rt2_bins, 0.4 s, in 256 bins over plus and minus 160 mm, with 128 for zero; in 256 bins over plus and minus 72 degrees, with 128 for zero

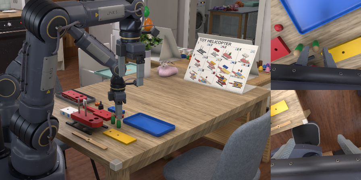R 385 -203 357, 0 0 -100, 0 -100 0, 110. L 522 158 63, 0 -1 -100, -26 -97 1, 33. Base. Camera -160 -1186 693, 47 82 -32, 87 -50 0

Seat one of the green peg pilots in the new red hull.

0 128 128 128 128 128 128 0 128 128 112 128 128 128 233 128 128 128
